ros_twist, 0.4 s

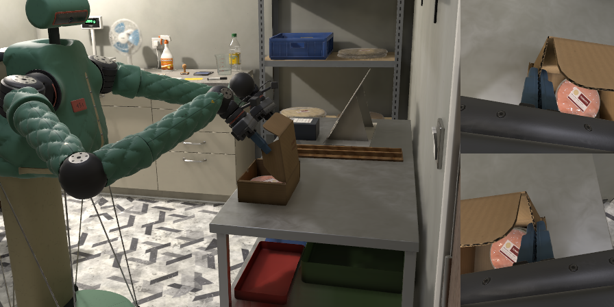R 855 -124 181, 68 6 -73, 11 -99 1, 2. L 853 105 181, 68 -6 -73, -10 -100 -2, 2. Base. Camera 1244 -1705 666, -29 91 -29, 95 29 -4

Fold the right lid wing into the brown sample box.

right_twist: {linear: {x: -0.032, y: 0.019, z: -0.021}, angular: {x: 0.09, y: -0.30, z: -0.44}}
right_gripper: {position: 0.000}
left_twist: {linear: {x: -0.032, y: -0.020, z: -0.021}, angular: {x: -0.08, y: -0.31, z: 0.44}}
left_gripper: {position: 0.000}
cmd_vel: {linear: {x: 0.000, y: 0.000}, angular: {z: 0.000}}
